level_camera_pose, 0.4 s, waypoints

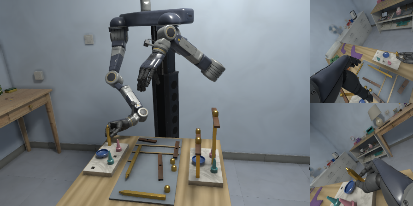R -259 529 1007, -24 23 -94, -97 -2 24, 2, tips 15 34 124, 16 59 126, 7 44 66, -10 42 59, -21 41 53. L -38 258 945, 0 100 0, 67 0 74, 96, tips 15 12 123, 21 -106 124, 4 -106 125, -13 -107 122, -28 -104 102. Base. Camera 605, -2 34 94, 100 5 0
R435632502476523406403498524002t500500500i500500500m500500500r500500500l500500500 L490565486500600500567500574096t500500500i500500500m500500500r500500500l500500500 B500500500

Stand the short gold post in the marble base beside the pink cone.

R435633502476523406403498524000t501507498i501492497l500500499
